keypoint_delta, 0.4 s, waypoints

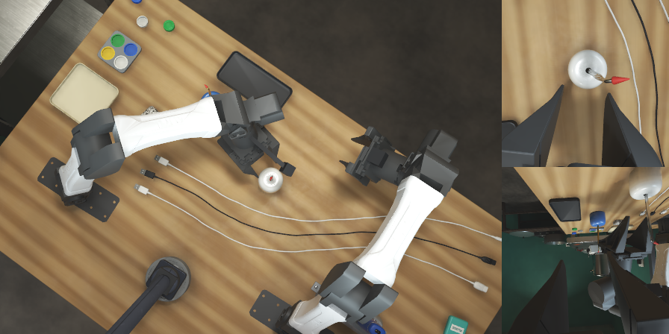R 217 1110 170, -71 54 45, -47 10 -87, 50. L 39 1188 149, 21 94 -26, -78 0 -63, 50. Camera 1281, 1 99 12, 100 -1 0

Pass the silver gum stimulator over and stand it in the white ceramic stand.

R500500500498501496502500504 L480429532502501502501499502
